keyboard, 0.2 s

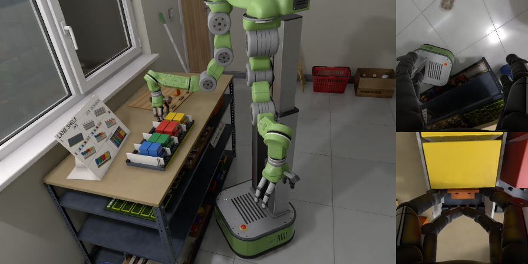R -301 884 1493, 7 100 -3, -33 0 -94, 42, tips 18 -27 147, 18 31 147, -18 8 142, -18 -5 142. L 199 814 762, 0 100 0, -81 0 -58, 126, tips 18 74 147, 18 -74 147, -18 -74 147, -18 74 147. Base. Camera 957, -6 56 83, 99 10 0

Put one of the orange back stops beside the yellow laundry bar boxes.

R> z2 thumb 0 -1 0 index 0 2 -1 middle 0 2 0 ring 0 -2 0
